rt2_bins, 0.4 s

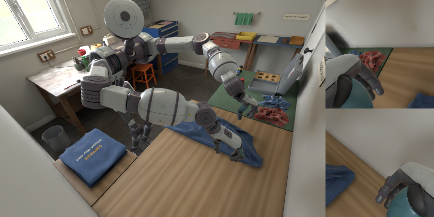R 961 -248 164, 0 0 -100, 98 17 0, 44, tips 21 26 153, 30 90 155, 6 91 154. L 963 100 127, -1 -1 -100, -64 -77 2, 45, tips 22 -25 154, 30 -90 155, 6 -91 155. Base. Camera 1018 -730 797, -51 59 -63, 80 60 -8

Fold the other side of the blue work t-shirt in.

0 128 128 128 128 128 128 160 128 128 128 128 128 128 128 128 128 137 122 128 127 128 174 158 128 128 128 128 128 128 128 128 128 128 128 128
